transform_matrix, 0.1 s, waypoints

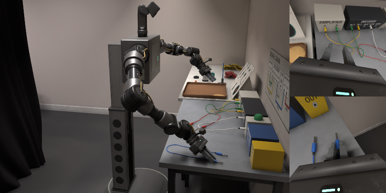R 529 -519 835, 76 -20 -62, -25 -97 0, 12. L 513 356 1023, 69 -26 -68, -34 -94 0, 34. Base. Camera 506 -1787 1551, -23 93 -30, 97 24 -2
right matrix: 0.604 -0.253 0.756 0.529 -0.158 -0.967 -0.198 -0.519 0.781 0.000 -0.624 0.835; gripper: 0.012
left matrix: 0.639 -0.345 0.688 0.513 -0.231 -0.939 -0.256 0.356 0.734 0.005 -0.679 1.023; gripper: 0.034
base: 0.000 0.000 0.000

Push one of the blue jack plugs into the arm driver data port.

right matrix: 0.614 -0.238 0.752 0.534 -0.151 -0.971 -0.184 -0.497 0.774 0.000 -0.633 0.885; gripper: 0.000
left matrix: 0.638 -0.336 0.693 0.513 -0.228 -0.942 -0.246 0.356 0.735 -0.001 -0.678 1.023
